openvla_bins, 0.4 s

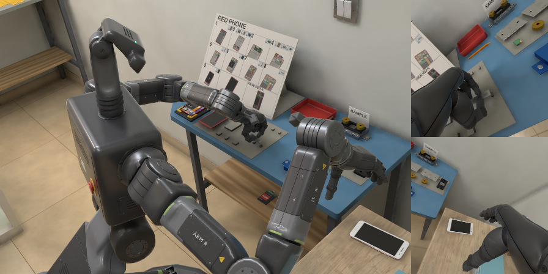R 327 107 1033, 12 79 60, 88 -36 30, 96, tips 15 -12 123, 21 106 124, 4 106 125, -13 107 122, -28 104 102. L 172 7 1561, 12 79 60, -75 46 -47, 0, tips 17 -34 106, 19 -56 108, 6 -44 66, -10 -40 59, -21 -40 54. Base. Camera 993, -12 -79 -60

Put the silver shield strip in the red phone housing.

128 128 128 128 128 128 255 128 128 128 128 128 128 128 128 128 128 128 128 128 128 128 122 120 136 129 127 126 0 128 128 128 128 128 128 128 127 127 127 127 127 128 127 127 128 128 128
